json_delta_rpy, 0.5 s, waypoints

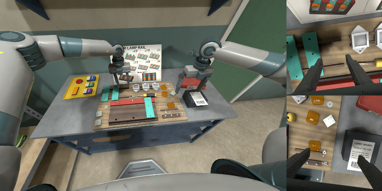R 515 -331 150, 0 0 -100, 0 -100 0, 128. L 667 77 98, 0 -1 -100, 0 -100 1, 62. Base. Camera 133 -10 579, 65 -7 -76, -11 -99 0

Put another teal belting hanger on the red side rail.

{"right": {"position": {"x": 0.1, "y": -0.4, "z": 0.1}}, "left": {"position": {"x": 61.3, "y": 72.6, "z": -29.4}, "rotation": {"roll": 0.3, "pitch": -0.3, "yaw": 0.1}}, "base": {"forward": 0.0, "left": 0.2, "turn_left": 0.0}}
